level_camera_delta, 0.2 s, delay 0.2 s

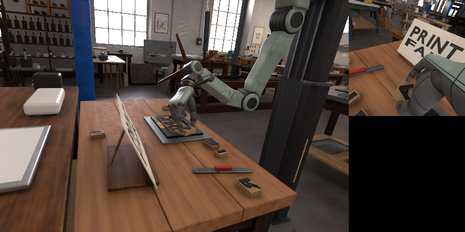R 75 311 762, 25 93 -26, -68 -3 -73, 36, tips 19 19 148, 20 95 150, 8 53 76, -13 51 67. Base. Camera 403, 3 34 94, 100 -8 0

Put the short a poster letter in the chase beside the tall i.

R500503545500554500485t501520497i502481497m500500500r500500500 B500500500
